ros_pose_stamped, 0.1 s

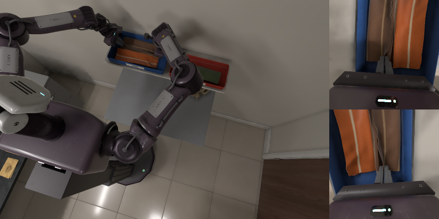R 643 -151 1134, 21 21 -95, 98 1 22, 2. L 640 80 1134, 20 -30 -93, -98 -1 -21, 2. Base. Camera 62 -351 2041, 27 8 -96, 28 -96 0
right_pose: {position: {x: 0.6430, y: -0.1511, z: 1.1337}, orientation: {x: 0.688, y: 0.710, z: 0.152, w: 0.001}}
right_gripper: {position: 0.0020}
left_pose: {position: {x: 0.6398, y: 0.0804, z: 1.1336}, orientation: {x: 0.685, y: -0.704, z: 0.183, w: 0.034}}
left_gripper: {position: 0.0019}
base: {forward: 0.0000, left: 0.0000, turn_left: 0.000}

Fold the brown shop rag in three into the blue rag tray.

right_pose: {position: {x: 0.6420, y: -0.1517, z: 1.1328}, orientation: {x: 0.689, y: 0.709, z: 0.150, w: -0.002}}
right_gripper: {position: 0.0030}
left_pose: {position: {x: 0.6386, y: 0.0813, z: 1.1327}, orientation: {x: 0.686, y: -0.704, z: 0.182, w: 0.036}}
left_gripper: {position: 0.0030}
base: {forward: 0.0000, left: -0.0001, turn_left: 0.000}
